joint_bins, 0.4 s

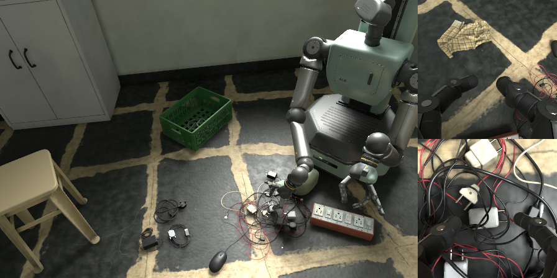R joints 34 -3 -53 57 38 -86 141, 623 -85 80, 27 -38 -89, -68 -72 10, 60, tips 0 -40 145, 23 101 130, 0 38 147, -23 102 129. L joints 23 6 -3 119 1 -94 97, 654 252 416, 74 6 -67, 8 -100 0, 20, tips 0 20 145, 23 -103 129, 0 -18 146, -23 -103 129. Torso joints 104. Camera 1421 383 1405, -48 -54 -69, -68 73 -9

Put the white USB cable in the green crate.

129 110 159 89 109 149 127 122 128 128 128 128 128 128 128 128 128 128 128 128 128 128 128 128 128 128 128 41 128 128 128 128 128 128 128 128 128 128 128 128 128
